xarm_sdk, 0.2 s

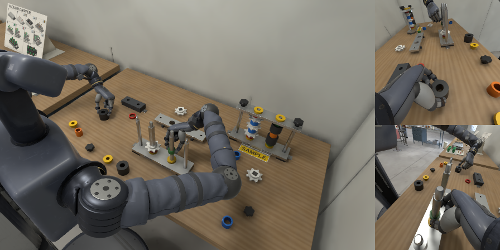R 454 -77 96, -48 -9 -87, -16 99 -2, 16, tips 14 24 124, 15 66 125, 7 45 63, -10 43 56, -22 42 51. L 443 383 34, -44 -19 -88, -41 91 0, 27, tips 15 -17 124, 15 -73 125, 6 -44 71, -10 -40 63, -21 -39 56. Camera -29 -520 849, 58 44 -69, 64 -77 4
right.set_servo_cartesian([454.4, -76.8, 96.0, -178.9, -29.0, -171.5])
right.set_gripper_position(140)
right.move_thumb(14.5, 24.3, 124.3)
right.move_index(14.9, 65.6, 125.1)
right.move_middle(6.7, 44.6, 62.8)
right.move_ring(-9.8, 42.7, 56.0)
right.move_little(-22.0, 41.8, 51.2)
left.set_servo_cartesian([442.9, 383.3, 33.6, -180.0, -28.6, -156.1])
left.set_gripper_position(237)
left.move_thumb(14.8, -16.6, 124.1)
left.move_index(15.2, -73.2, 125.2)
left.move_middle(6.5, -43.6, 70.9)
left.move_ring(-9.7, -40.3, 62.9)
left.move_little(-20.9, -39.5, 56.4)

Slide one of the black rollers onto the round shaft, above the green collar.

right.set_servo_cartesian([453.6, -76.9, 62.9, -178.9, -28.8, -171.6])
right.set_gripper_position(3)
right.move_thumb(15.9, 34.4, 122.2)
right.move_index(16.2, 56.1, 122.8)
right.move_middle(6.7, 44.7, 62.8)
right.move_ring(-9.9, 42.2, 56.5)
right.move_little(-21.7, 41.8, 51.2)
left.set_servo_cartesian([443.1, 383.0, 33.9, -180.0, -28.6, -156.1])
left.set_gripper_position(104)
left.move_thumb(15.2, -27.8, 122.3)
left.move_index(16.2, -63.2, 123.4)
left.move_middle(6.5, -43.6, 68.6)
left.move_ring(-9.8, -40.4, 60.5)
left.move_little(-21.0, -39.5, 54.8)
